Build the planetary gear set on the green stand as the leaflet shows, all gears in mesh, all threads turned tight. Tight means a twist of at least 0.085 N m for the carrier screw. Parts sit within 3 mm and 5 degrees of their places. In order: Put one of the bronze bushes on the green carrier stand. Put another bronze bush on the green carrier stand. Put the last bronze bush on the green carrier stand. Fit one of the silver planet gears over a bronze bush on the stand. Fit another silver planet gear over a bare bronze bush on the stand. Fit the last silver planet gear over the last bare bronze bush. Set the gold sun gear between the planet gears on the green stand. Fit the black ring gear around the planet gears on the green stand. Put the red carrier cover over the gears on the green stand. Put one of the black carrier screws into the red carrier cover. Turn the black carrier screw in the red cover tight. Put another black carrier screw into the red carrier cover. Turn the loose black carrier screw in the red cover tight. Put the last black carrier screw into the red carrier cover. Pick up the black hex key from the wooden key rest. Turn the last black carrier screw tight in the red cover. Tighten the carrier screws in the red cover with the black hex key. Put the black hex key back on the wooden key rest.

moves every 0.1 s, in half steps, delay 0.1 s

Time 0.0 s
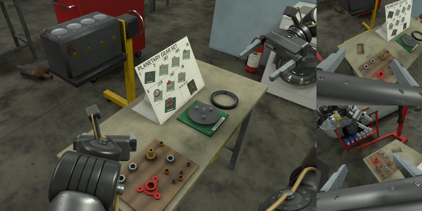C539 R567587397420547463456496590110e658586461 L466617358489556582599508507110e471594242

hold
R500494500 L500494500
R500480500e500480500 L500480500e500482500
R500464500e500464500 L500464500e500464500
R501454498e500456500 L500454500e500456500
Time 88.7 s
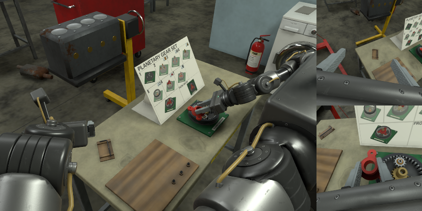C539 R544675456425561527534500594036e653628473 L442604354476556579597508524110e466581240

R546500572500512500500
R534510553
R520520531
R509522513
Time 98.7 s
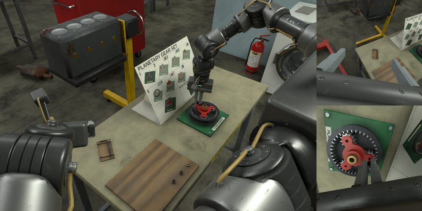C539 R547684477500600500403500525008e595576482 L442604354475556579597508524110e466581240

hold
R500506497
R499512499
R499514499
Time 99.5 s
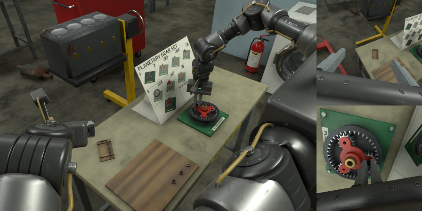C539 R547688476500600500403500525008e594578482 L442604353475556579597508524110e466581240

R500502500500508500500
R500502500500546500500
R500502500500586500500
R500502500500606500500
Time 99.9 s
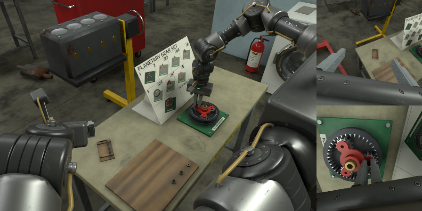C539 R547688476500600500412500547008e595580482 L442604353475556579597508524110e466581240

R500502500500612500500
R500502500500612500500
R500502500500612500500e513516502
R500502500500612500500
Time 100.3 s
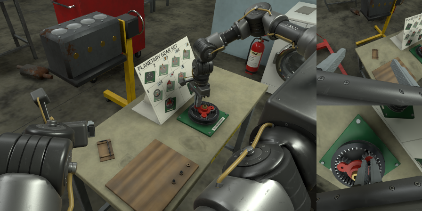C539 R547688477500600500473500596008e597585483 L442604353475556579597508524110e466581240

R500502500500610500500
R500502500501612501500
R500502500501612501500
R499502499500610500500
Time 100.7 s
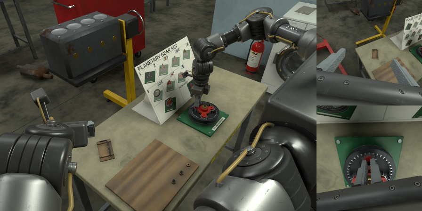C539 R547688477500600500553500585008e599589484 L442604354475556579597508524110e466581240

R499502499500610500500
R499502499500612500500e504518499
R499502499499612501500
R499502499499610501500
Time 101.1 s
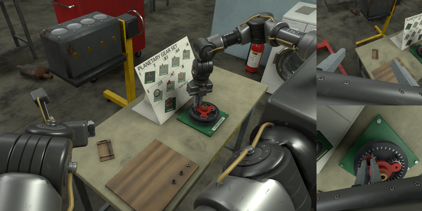C539 R547688477500600500598500518008e601594484 L442604354475556579597508524110e466581240

R499502499500610500500e503504500
R499502499500612500500
R499502499500610500500e500502500
R499502499500610500500e500496500
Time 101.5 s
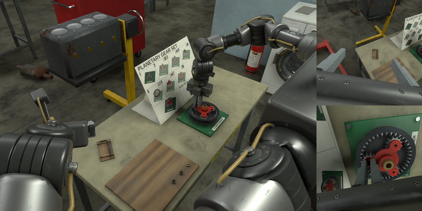C539 R547688477500600500580500440008e602596484 L442604353475556579597508524110e466582240

R499502499500610500500
R499502499499610501500e500500500
R499502499499610501500
R499502499500612500500e503500500
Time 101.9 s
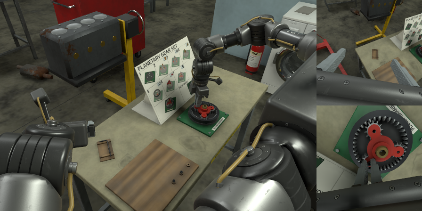C539 R547688477500600500511500401008e602596484 L442604354475556579597508524110e466581240

R499502499500612500500e497498500
R499502499500610500500
R499502499500602500500e504512499
R499502499499564501500
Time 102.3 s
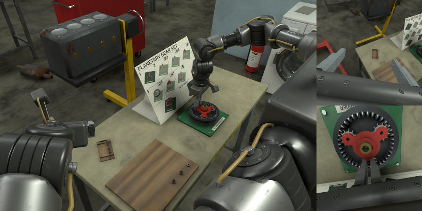C539 R547688476501600500435501424008e602596484 L442604353475556579597508524110e466581240

R499502499499524501500
hold
R499502499500500500500
hold
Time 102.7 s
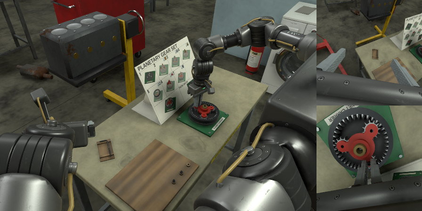C539 R547688476500600500421500439008e602597484 L442604353475556579597508524110e466581240

R499502499500498500510
R499502499500498500506
hold
hold
R501500501500492500500
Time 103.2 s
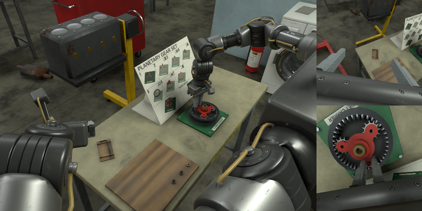C539 R547689476500600500421500438014e602597484 L442604353475556579597508524110e466581240

R501498501500458500500
R501498501500418500500
R500500500500398500500e493480501
R500500500500396500500
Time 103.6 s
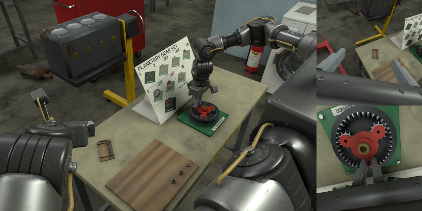C539 R547689476500600500444500417014e602596484 L442604353475556579597508524110e466581240

R500500500500396500500
R500500500499396501500
R501500499500396500500e489478499
R500498500500396500500
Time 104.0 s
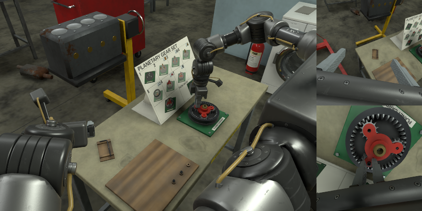C539 R547689476500600500518500402014e601593484 L442604353475556579597508524110e466581240

R500498500500396500500
R500500500500396500500
R500500500500394500500e490478498
R501500501500396500500
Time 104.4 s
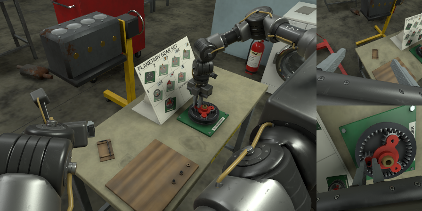C539 R547689476500600500581500442014e599588484 L442604353475556579597508524110e466581240

R500500500500396500500
R500500500500396500500e490478495
R500500500500394500500
R500500500500396500500
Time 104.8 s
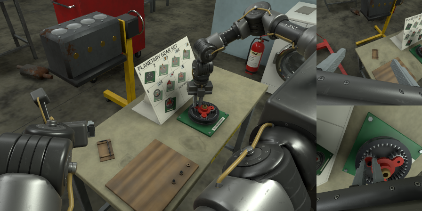C539 R547689476500600500599500516014e596584483 L442604354475556579597508524110e466581240

R500500500500396500500e499494499 Le501500501
R500500500500396500500
R503500500500396500500e501502501
R500498500500396500500
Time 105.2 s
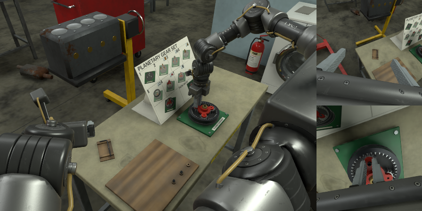C539 R547689476500600500560500580014e595581483 L442604353475556579597508524110e466581240

R501500501500396500500e504504502 Le500500500
R500500500500396500500
R500500500500396500500e504504502 Le501502501
R500500500500396500500
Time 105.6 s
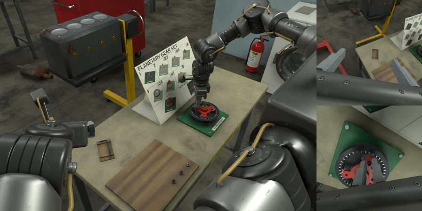C539 R547689476500600500496500600014e595581483 L442604353475556579597508524110e466581240

R503502500500396500500e503504503
R500500500500404500500
R500500500500438500500
hold
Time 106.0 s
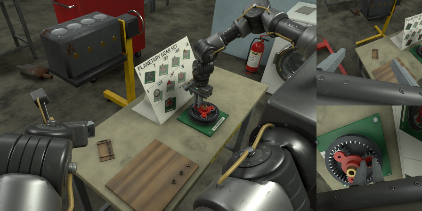C539 R547689476500600500428500569014e595581483 L442604353475556579597508524110e466582240

hold
R501500499499500499486
hold
R500500500500500500500
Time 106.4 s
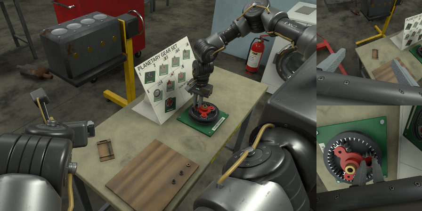C539 R547689476500600500416500555014e595581483 L442604353475556579597508524110e466582240

hold
hold
hold
R500500500500544500500
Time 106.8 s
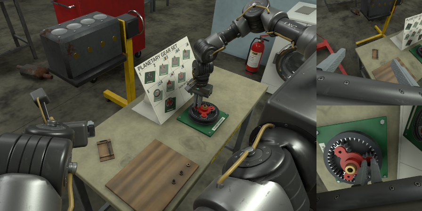C539 R547689476500600500416500555009e595581483 L442604353475556579597508524110e466582240

R500500500500590500500
R500500500500606500500
R500500500500608500500
R501500499500608500500
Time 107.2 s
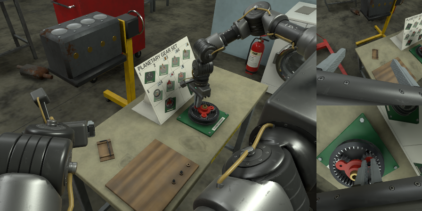C539 R547689476500600500463500593009e597584483 L442604354475556579597508524110e466582240

R501500499500608500500
R501500499500606500500
R501500499500608500500
R501500499500608500500e508516500
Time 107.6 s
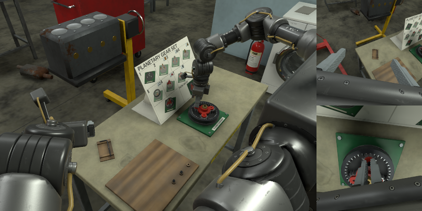C539 R547689477500600500532500595009e599589484 L442604354475556579597508524110e466582240

R501500499500606500500
R501500499500608500500
R501500499500608500500
R501500499500608500500
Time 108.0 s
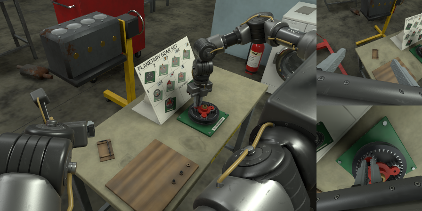C539 R547689477500600500594500534009e601593484 L442604354475556579597508524110e466581240

R501500499500608500500e504516499
R501500499500606500500e500500500
R501500499500608500500e497498500
R500500500500608500500e500502500
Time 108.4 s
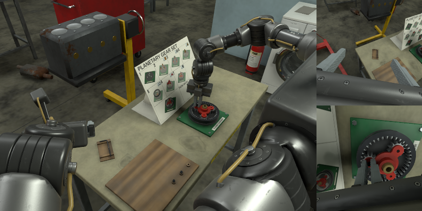C539 R547689477500600500590500456009e602596484 L442604353475556579597508524110e466581240

R500500500499608501500e501496501
R500500500499608501500
R500500500500608500500e500498500
R500500500500606500500
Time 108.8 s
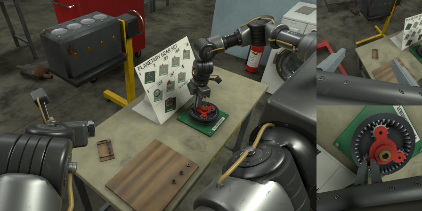C539 R547689477500600500539500408009e602596484 L442604353475556579597508524110e466581240

R500500500500608500500e500500500
R500500500500608500500e497494500
R500500500500608500500
R500500500500608500500
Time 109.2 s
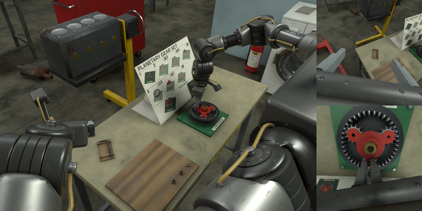C539 R547689476500600500453500412009e602596484 L442604353475556579597508524110e466581240

R500500500500602500510e504512499
R500500500500564500506
R500500500500522500500
hold
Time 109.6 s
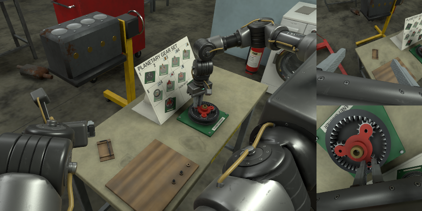C539 R547689476500600500412500452015e603598484 L442604353475556579597508524110e466581240

R500500500500492500500
R500500500500456500500
R500498500500416500500
R500498500500396500500
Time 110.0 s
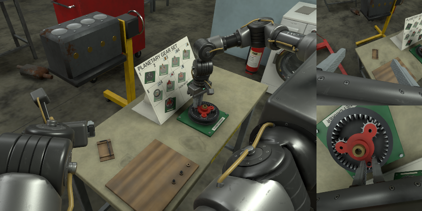C539 R547689476500600500419500441015e602598484 L442604354475556579597508524110e466581240

R501500499500392500500e494476503
R501500499500392500500
R500500500500392500500
R500500500500392500500
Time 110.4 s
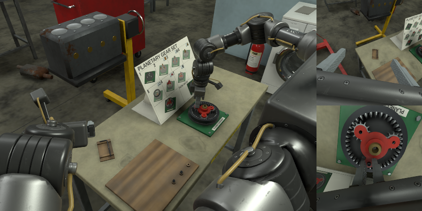C539 R547689476500600500494500400015e601594484 L442604353475556579597508524110e466582240

R500500500500392500500
R501498501500392500500e489476499
R500498500500392500500
R500498500500392500500
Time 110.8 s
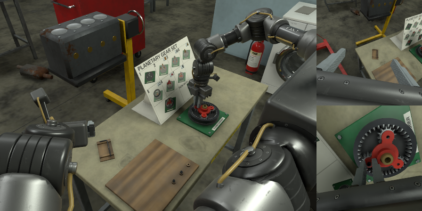C539 R547689477500600500568500427015e600590484 L442604354475556579597508524110e466581240

R501500499500392500500
R500500500500394500500e486474496
R500500500500394500500
R500498500500394500500
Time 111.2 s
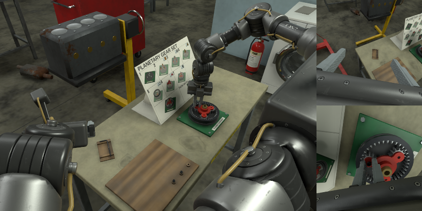C539 R547689477500600500600500497015e597585484 L442604354475556579597508524110e466581240

R500500500500392500500
R501500501500392500500e496494498
R500500500500392500500
R500500500500394500500e501500501 Le500498500
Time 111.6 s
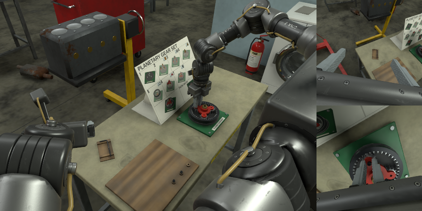C539 R547689476500600500571500570015e595582483 L442604353475556579597508524110e466581240

R500498500500392500500
R501500501500392500500e503504500
R500500500500392500500
R501500499500392500500e501504501
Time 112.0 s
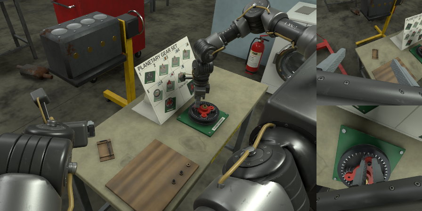C539 R547689476500600500509500600015e595582483 L442604353475556579597508524110e466581240

R500498500500392500500
R501500501500394500500e501502501
R500500500500400500500
R500500500500436500500
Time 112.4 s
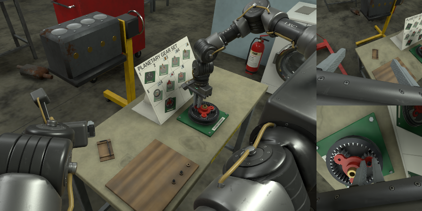C539 R547689476500600500428500569015e595581483 L442604353475556579597508524110e466581240

hold
hold
R501500499500500500485
hold
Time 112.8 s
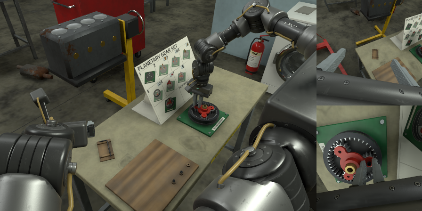C539 R547689477500600500416500555015e595581483 L442604353475556579597508524110e466581240

hold
hold
hold
hold
R500500500500546500500
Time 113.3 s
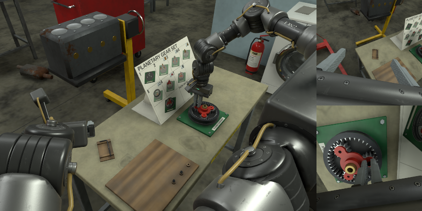C539 R547689476500600501416500554009e595581483 L442604353475556579597508524110e466581240

R500500500499590501500
R500500500499606501500
R500500500500606500500
R500500500500606500500
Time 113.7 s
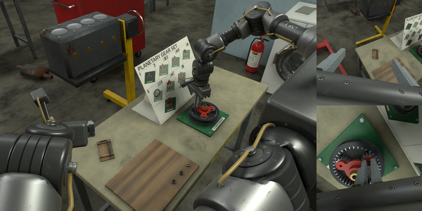C539 R547689476500600500463500593009e597584483 L442604354475556579597508524110e466581240

R500500500500608500500
R501500499500608500500
R501500499500608500500
R501500499500608500500
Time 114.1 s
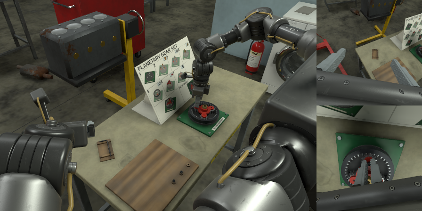C539 R547689477500600500541500591009e599589484 L442604354475556579597508524110e466581240

R501500499500608500500e506514500
R501500499500606500500
R501500499500608500500
R501500499500608500500
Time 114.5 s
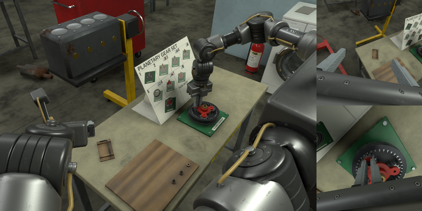C539 R547689477500600500594500534009e601593484 L442604354475556579597508524110e466581240

R501500499500608500500
R500500500500608500500e500500500
R500500500500608500500
R500500500500608500500e503502500
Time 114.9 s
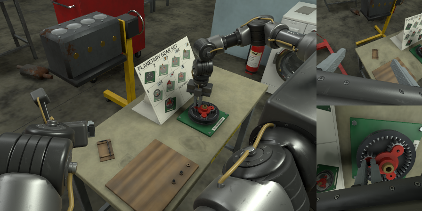C539 R547689477500600500590500456009e602596484 L442604353475556579597508524110e466581240

R500500500500608500500e500496500
R500500500500608500500
R500500500500608500500e500496500
R500500500500608500500
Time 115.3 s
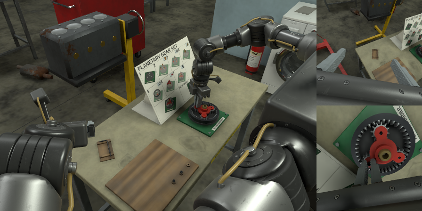C539 R547689477500600500531500405009e602597484 L442604353475556579597508524110e466581240

R500500500500608500500e503502500
R500500500500608500500e500498500
R500500500500608500500
R500500500500606500500e504512499
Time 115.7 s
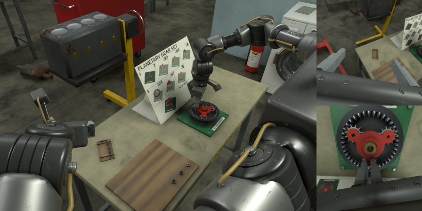C539 R547689476500600500453500412009e602596484 L442604353475556579597508524110e466581240

R500500500501600501510
R500500500501564501506
R500500500500524500500
hold
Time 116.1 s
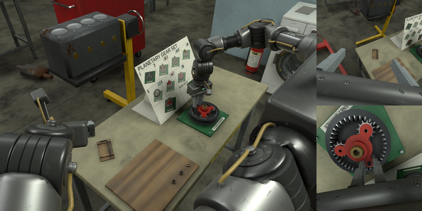C539 R547689477500600500412500452015e603599484 L442604353475556579597508524110e467581240

R500500500500492500500
R501500499500454500500e500486503
R501500499500416500500
R500498500500396500500
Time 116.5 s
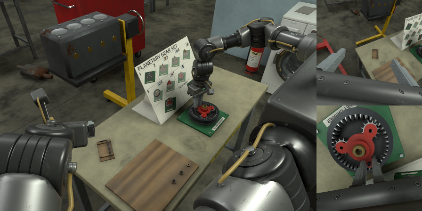C539 R547689476500600500425500434015e603598484 L442604354475556579597508524110e466581240

R500498500500392500500
R500500500500392500500e493478501
R500500500500392500500
R500498500500394500500
